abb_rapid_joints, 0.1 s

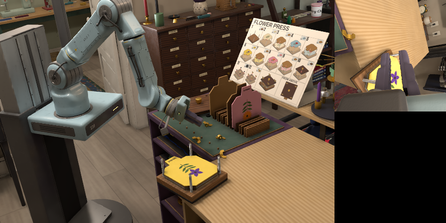R joints 6 45 -2 120 6 -59 -47, 665 -65 155, 90 -1 -43, 39 -40 83, 13. Torso joints 569. Base. Camera 1143 -1207 788, -42 80 -42, 90 42 -10
MoveAbsJ [6.4,45.1,-2.3,119.9,6.4,-58.5,-46.8], vmax, fine, tool0;
g_MoveTo 13.0;
Set_torso [569.1];
Set_base [0.0,0.0,0.0];

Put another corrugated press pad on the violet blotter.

MoveAbsJ [3.2,41.1,-0.3,113.4,-1.0,-36.6,-45.0], vmax, fine, tool0;
Set_base [-0.1,0.0,0.0];
